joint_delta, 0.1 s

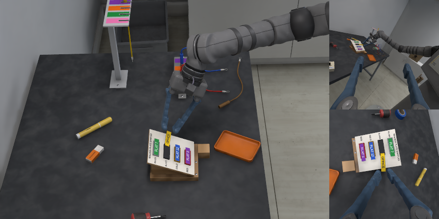R joints 55 30 -44 69 82 -81 139, 746 -221 73, 44 31 -84, 90 -15 42, 18. L joints -19 40 29 130 -81 83 -61, 359 234 267, 32 -94 -11, -89 -34 32, 124. Camera 844 865 1242, -5 -70 -71, -99 13 -5

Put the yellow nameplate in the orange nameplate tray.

R499492500482497511480500
